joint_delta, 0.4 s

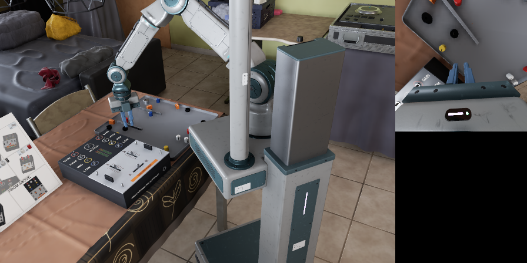R joints -27 51 25 96 -32 40 -110, 445 380 85, 0 0 -100, -3 -100 0, 14. Torso joints 548. Base. Camera -800 527 842, 78 -28 -56, -37 -93 -6

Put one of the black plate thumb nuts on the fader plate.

R498587470354525539544500 B500500500
